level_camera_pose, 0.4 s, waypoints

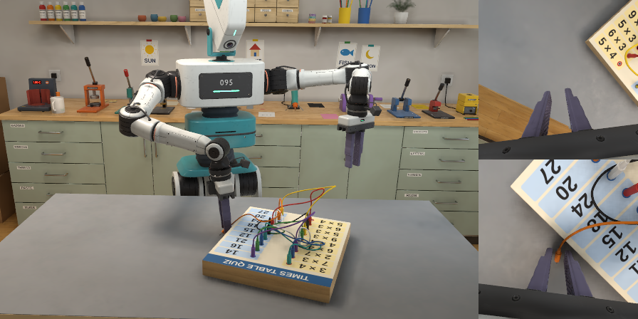R -36 629 1273, 10 99 2, 26 0 -97, 23. L 387 459 1413, 0 100 0, -82 0 -57, 28. Base. Camera 660, 0 30 95, 100 -1 0
R491657568510599502526500403023 L597615603500600500418500443028 B500500500

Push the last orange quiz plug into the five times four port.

R491657568510599502526500403000
